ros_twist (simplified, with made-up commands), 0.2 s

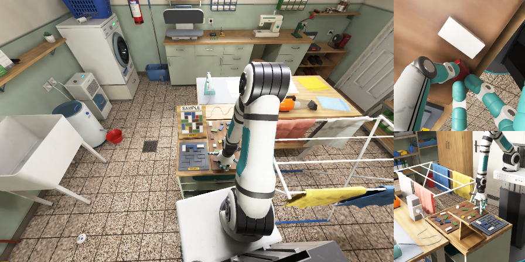R 371 -94 34, 0 0 -100, -79 61 0, 13, tips 0 -14 146, 111 -36 131, 8 12 146, -9 12 146, -112 -36 130. Base. Camera 16 168 885, 61 -15 -78, -24 -97 0

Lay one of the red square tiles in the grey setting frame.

twist: {linear: {x: -0.001, y: -0.001, z: 0.004}, angular: {x: 0.00, y: 0.00, z: 0.00}}
gripper: {position: 0.000}
thumb: {thumb_x: 0.000, thumb_y: 0.007, thumb_z: 0.000}
index: {index_x: -0.017, index_y: 0.007, index_z: 0.014}
middle: {middle_x: -0.005, middle_y: -0.007, middle_z: -0.004}
ring: {ring_x: 0.000, ring_y: 0.000, ring_z: 0.000}
little: {little_x: 0.019, little_y: 0.007, little_z: 0.018}
cmd_vel: {linear: {x: 0.000, y: 0.000}, angular: {z: 0.00}}
